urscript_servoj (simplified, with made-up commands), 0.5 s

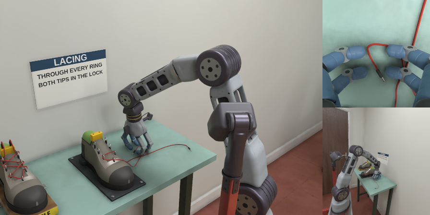R joints -22 17 107 -8 57 -166, 784 154 0, 3 -12 -99, -97 -23 0, 28, tips 18 -22 131, 18 22 131, -18 22 130, -18 -22 130. Torso joints 174. Base. Camera -189 696 697, 76 -51 -41, -55 -84 2
servoj([-0.3821, 0.2949, 1.8762, -0.1467, 0.9961, -2.9060])
rq_move(197)
set_thumb([0.018, -0.022, 0.131])
set_index([0.018, 0.022, 0.131])
set_middle([-0.018, 0.022, 0.130])
set_ring([-0.018, -0.022, 0.130])
set_torso([0.174])
set_base([0.000, 0.000, 0.0000])

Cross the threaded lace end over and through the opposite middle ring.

servoj([-0.3827, 0.2981, 1.8773, -0.1484, 0.9939, -2.9022])
rq_move(224)
set_thumb([0.018, -0.016, 0.131])
set_index([0.018, 0.014, 0.130])
set_middle([-0.018, 0.016, 0.131])
set_ring([-0.018, -0.016, 0.131])
